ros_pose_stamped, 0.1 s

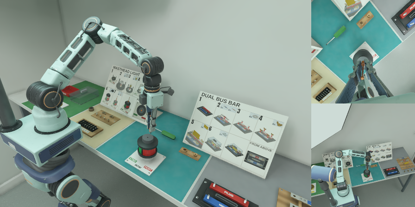R 247 -391 195, 1 -1 -100, -52 -85 0, 12. Base. Camera -367 -749 712, 76 42 -49, 51 -86 4
pose: {position: {x: 0.2470, y: -0.3908, z: 0.1952}, orientation: {x: 0.962, y: -0.272, z: 0.007, w: 0.003}}
gripper: {position: 0.0125}
base: {forward: 0.0000, left: 0.0000, turn_left: 0.000}

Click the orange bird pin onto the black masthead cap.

pose: {position: {x: 0.2394, y: -0.3815, z: 0.1877}, orientation: {x: 0.962, y: -0.272, z: 0.002, w: 0.001}}
gripper: {position: 0.0069}
base: {forward: 0.0001, left: 0.0001, turn_left: 0.000}
